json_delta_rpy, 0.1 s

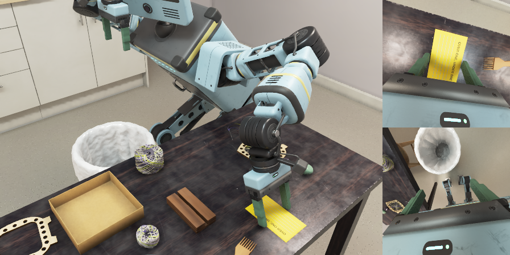R 427 62 258, 0 0 -100, 0 -100 0, 110. L 390 718 15, 0 37 -93, 100 0 0, 78. Camera 891 1022 644, -51 -64 -57, -78 62 0

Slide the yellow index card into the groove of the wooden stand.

{"left": {"grip": 0.68}}
